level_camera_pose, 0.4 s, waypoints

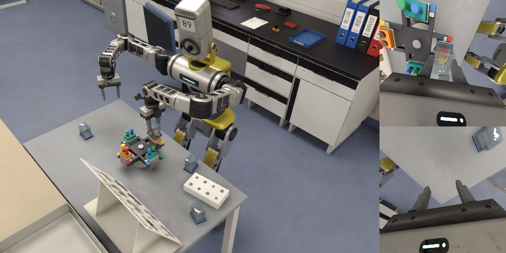R -393 1029 1467, 0 100 0, -95 0 -30, 62. L -152 1035 1239, 1 100 0, 74 -1 68, 40. Base. Camera 1202, 1 64 77, 100 -2 0
R402757617500600500405500470062 L462759560501600500574499568040 B500500500

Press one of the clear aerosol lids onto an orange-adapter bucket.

L462766560500600500573499568025
